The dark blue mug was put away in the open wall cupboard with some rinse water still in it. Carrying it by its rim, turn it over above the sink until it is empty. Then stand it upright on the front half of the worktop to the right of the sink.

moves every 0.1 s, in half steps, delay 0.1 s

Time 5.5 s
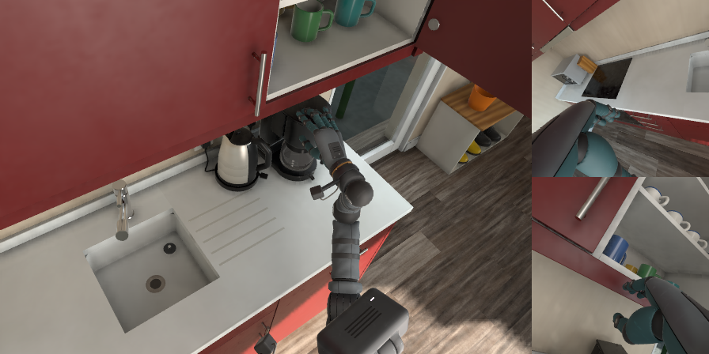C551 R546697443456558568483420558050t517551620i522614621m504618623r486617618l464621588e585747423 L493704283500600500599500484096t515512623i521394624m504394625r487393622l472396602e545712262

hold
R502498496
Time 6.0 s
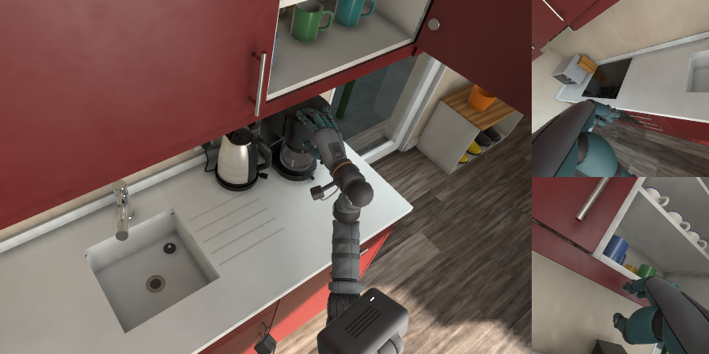C551 R546696442456558568483420558050t517551620i522614621m504618623r486617618l464621588e586745423 L493703283500600500599500484096t515512623i521394624m504394625r487393622l472396602e545711261

R503462497e500464500 L502462496e499464501
R502454496e497456500 L502454496e498456516
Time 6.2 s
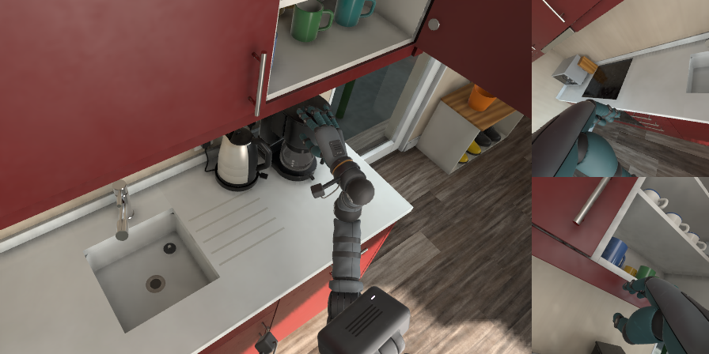C551 R546693442456558568484420558050t517551620i522614621m504618623r486617618l464621588e586741423 L493700283500600500599500484096t515512623i521394624m504394625r487393622l472396602e545707261

R502444496e496448496 L502446496e498454545
R503450497e497452497 L503450497e499456528
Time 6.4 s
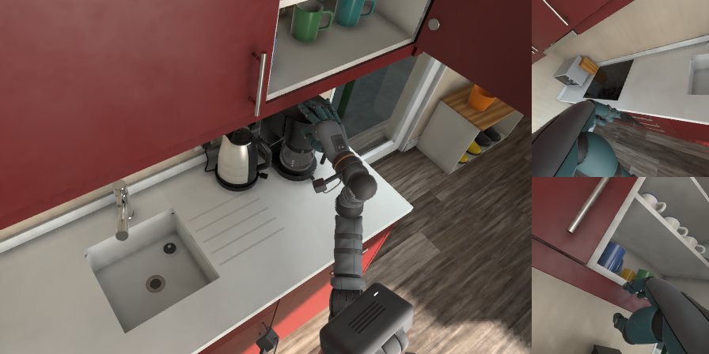C551 R546687442456558568483420558050t517551620i522614621m504618623r486617618l464621588e585735422 L493694283500600500599500484096t515512623i521394624m504394625r487393622l472396602e545702266

R503454497e500456500 L504454499e498458510
R503456497e500458500 L502458496e499458501
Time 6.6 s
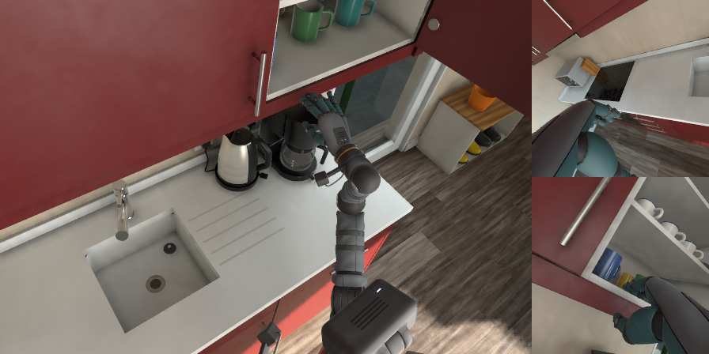C551 R546682443456558568483420558050t517551620i522614621m504618623r486617618l464621588e585731422 L493689283500600500599500484096t515512623i521394624m504394625r487393622l472396602e545697267

R503456494e500458500 L502458496e497458497
R502456496e500458500 L502456496e499458501
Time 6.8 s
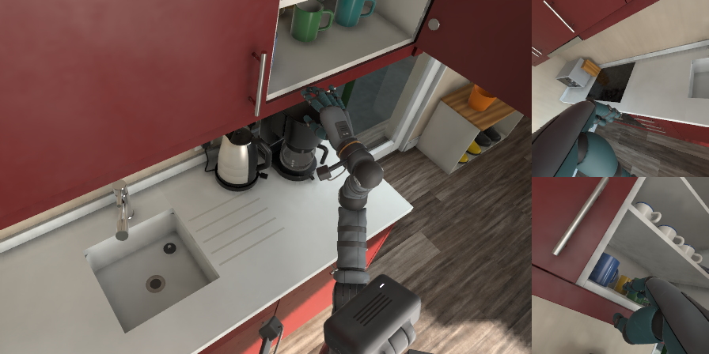C551 R546677442456558568483420558050t517551620i522614621m504618623r486617618l464621588e585726422 L493684283500600500599500484096t515512623i521394624m504394625r487393622l472396602e545692267

R503456497e500458500 L502458496e499458501
R503456497e499458501 L503456497e499458501
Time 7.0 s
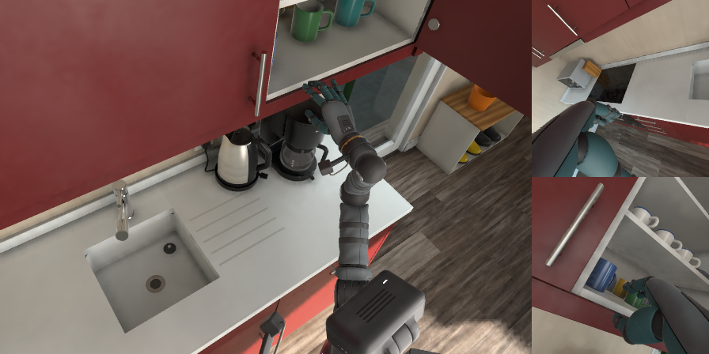C551 R546673442456558568483420558050t517551620i522614621m504618623r486617618l464621588e585723422 L493681283500600500599500484096t515512623i521394624m504394625r487393622l472396602e545690267

R503456497e499458501 L504456496e499458499
R502456496e500458500 L503456497e499458499
